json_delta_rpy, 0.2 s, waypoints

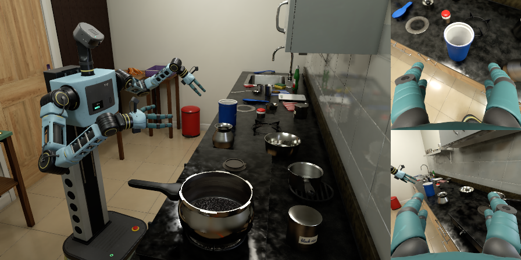R 540 -144 333, 48 87 -7, 87 -49 -5, 112, tips 19 -66 131, 19 66 131, -19 66 131, -19 -66 131. L 406 574 251, 55 39 -74, 58 -82 0, 112, tips 19 66 131, 19 -66 131, -19 -66 131, -19 66 131. Base. Camera 1125 -1112 735, -38 84 -38, 92 40 -1

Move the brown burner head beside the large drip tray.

{"right": {"position": {"x": 0.5, "y": 0.7, "z": -0.1}}, "left": {"position": {"x": 0.6, "y": 0.7, "z": -0.7}, "rotation": {"roll": 0.1, "pitch": 0.1, "yaw": -0.1}, "index": {"index_x": 0.0, "index_y": -0.1, "index_z": -0.1}, "middle": {"middle_x": 0.0, "middle_y": -0.2, "middle_z": -0.1}, "ring": {"ring_x": 0.0, "ring_y": 0.1, "ring_z": 0.0}}, "base": {"forward": -16.3, "left": 116.0, "turn_left": -5.2}}
